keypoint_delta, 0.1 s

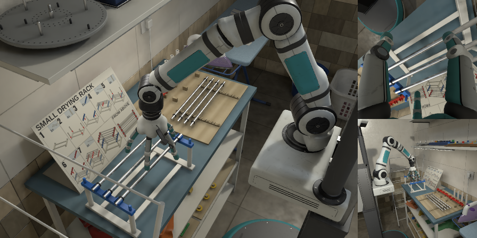R -90 881 841, -1 100 1, -88 -2 47, 158, tips 0 -89 147, 85 -28 147, 52 71 148, -52 71 148, -86 -28 146. Base. Camera 1921, 0 67 75, 100 0 0

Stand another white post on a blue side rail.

R500500500t500499499i501500500m501502499r498502499l500500500 B500500500
